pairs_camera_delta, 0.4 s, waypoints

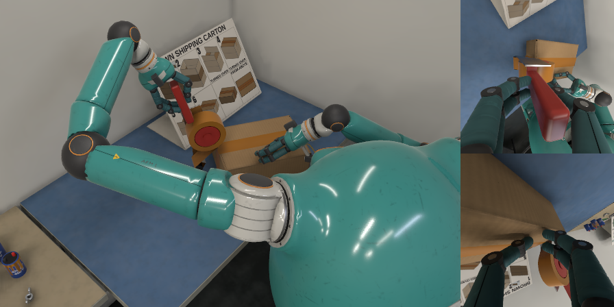R 95 0 1225, -76 39 51, -35 41 -84, 13, tips 0 -15 145, 12 16 147, -12 15 146. L -128 -135 1115, 46 52 72, 84 -52 -16, 17, tips 0 17 145, 12 -17 146, -12 -17 146. Base. Camera 1786, 0 -73 -69

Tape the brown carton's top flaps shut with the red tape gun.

R: position x=-1 y=+6 z=+8 rotation rx=-0.8 ry=+0.7 rz=-0.5 grip=+13 thumb thumb_x=+0 thumb_y=-14 thumb_z=+3 index index_x=+0 index_y=+0 index_z=+0 middle middle_x=+0 middle_y=+0 middle_z=+0 | L: position x=-28 y=+34 z=-30 rotation rx=-3.0 ry=+3.9 rz=+13.1 grip=-15 thumb thumb_x=+0 thumb_y=-26 thumb_z=-14 index index_x=+0 index_y=+21 index_z=-8 middle middle_x=+0 middle_y=+22 middle_z=-9 | base forward=+0 left=-1 turn_left=+0.0
